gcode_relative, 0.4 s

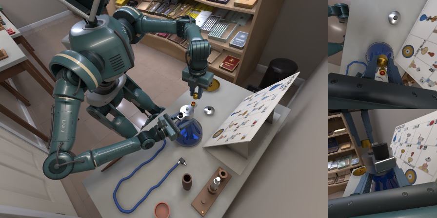R 467 -126 160, 62 78 0, 78 -62 0, 48. L 483 -52 231, 0 0 -100, 97 -26 0, 24. Base. Camera 575 -519 722, -31 55 -77, 93 36 -11

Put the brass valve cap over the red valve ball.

T1 G91 G1 X0.0 Y0.0 Z0.0 A0.0 B0.0 C0.0 S37.6
T2 G91 G1 X-0.8 Y-34.1 Z16.3 A0.2 B-0.2 C16.8 S0.0
